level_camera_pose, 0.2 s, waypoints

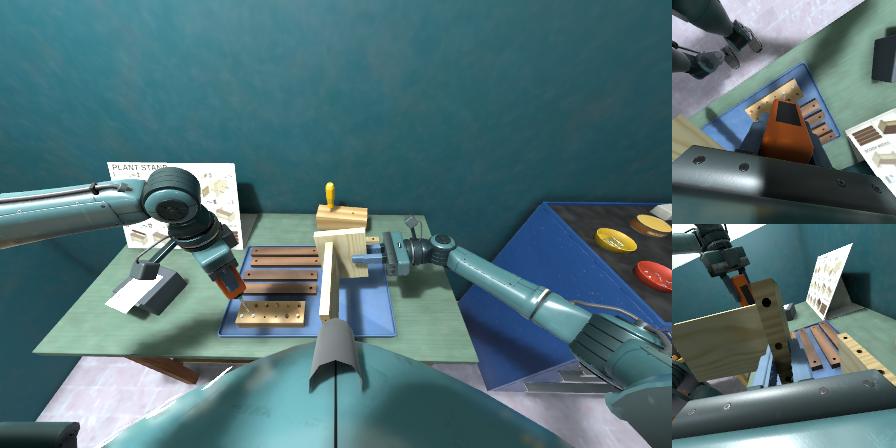R 52 460 347, -99 11 1, 2 11 99, 18. L -223 399 246, 0 100 0, -71 0 71, 42. Base. Head 0 45. Camera 644, 0 71 71, 100 0 0
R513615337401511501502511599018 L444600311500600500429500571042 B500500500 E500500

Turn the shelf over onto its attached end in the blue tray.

R513619335401516501508543590000 L444599311500600500429500571032
